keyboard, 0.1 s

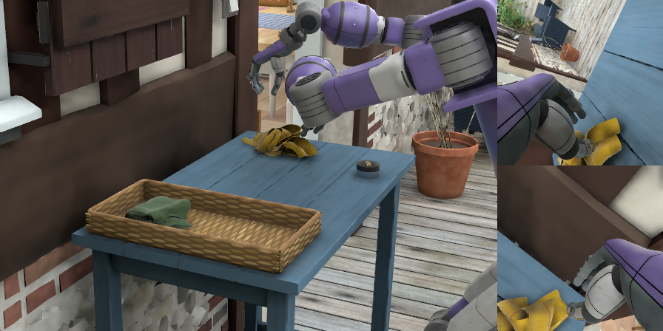R 54 517 2145, 0 100 0, -95 0 33, 26, tips 15 26 124, 21 67 125, 4 68 125, -13 68 122. L 167 596 2043, -37 89 28, -61 0 -79, 33, tips 15 -23 125, 21 -70 125, 4 -71 125, -12 -71 122. Base. Camera 1450, 0 32 95, 100 -1 0

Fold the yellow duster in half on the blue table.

-
